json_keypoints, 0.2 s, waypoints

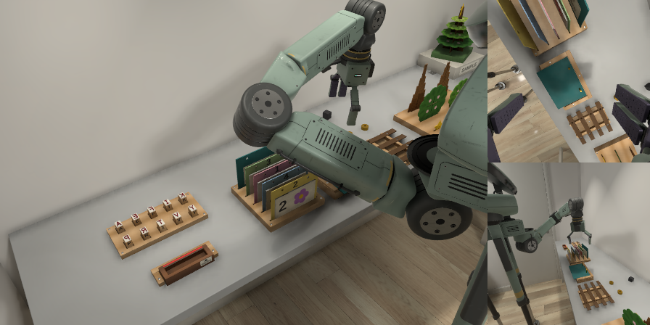R 526 -220 226, 11 3 -99, 67 -74 5, 120. Base. Camera 115 677 814, 51 -61 -61, -79 -61 -6
{"arm": {"points": [513.5, -223.4, 345.5, 479.0, -168.3, 222.8, 573.3, -271.4, 229.7]}, "base": [0.0, 0.0, 0.000]}

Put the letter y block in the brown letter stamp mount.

{"arm": {"points": [687.1, -76.4, 294.8, 655.6, -4.8, 180.0, 776.9, -74.2, 188.8]}, "base": [0.1, 0.1, 0.000]}
